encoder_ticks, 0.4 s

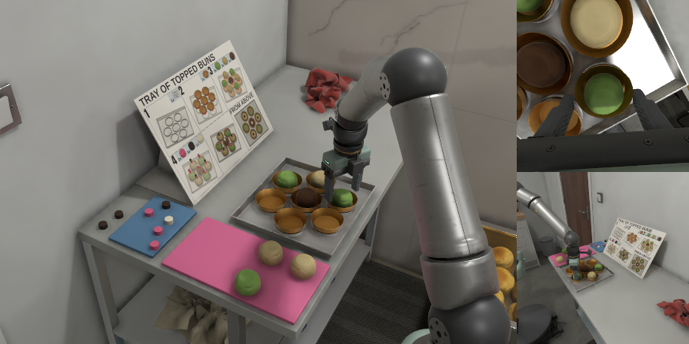R joints 30 34 -12 100 10 46 -26, 449 -334 50, 1 0 -100, -36 -93 0, 73. Torso joints 470. Base. Camera -30 603 863, 50 -63 -59, -78 -62 0
2391,2437,1909,3188,2159,2576,1754,73,470,0,0,2048

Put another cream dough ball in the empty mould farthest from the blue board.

2319,2340,1903,3303,2140,2557,1821,73,470,0,0,2048
